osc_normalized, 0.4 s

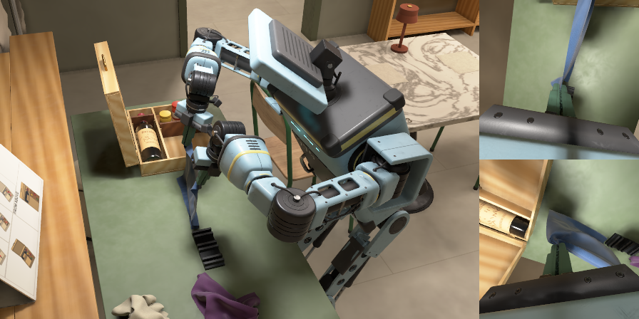R 434 -252 192, 27 -2 -96, -48 87 -15, 2. L 464 -56 194, 26 -30 -92, -94 13 -31, 2. Base. Camera 888 1020 1192, -35 -70 -62, -90 43 3

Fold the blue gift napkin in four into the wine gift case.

[-0.198, 0.043, 0.256, 0.054, 0.134, -0.144, 0.91, -0.197, 0.043, 0.258, 0.010, 0.127, -0.001, 1.00, 0.000, 0.000, 0.000]
